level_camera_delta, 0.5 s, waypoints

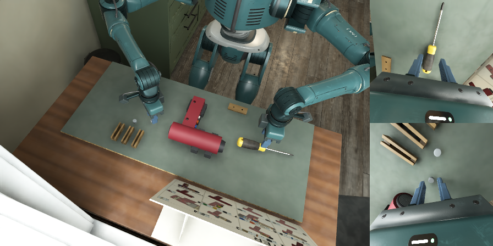R -93 791 521, 0 100 0, -48 0 88, 30. L 296 750 414, 0 100 0, -23 0 -97, 42. Base. Camera 839, 3 85 53, 100 -3 0

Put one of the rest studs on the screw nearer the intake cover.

R500516500500500499500 L500500500500500500500 B500500500
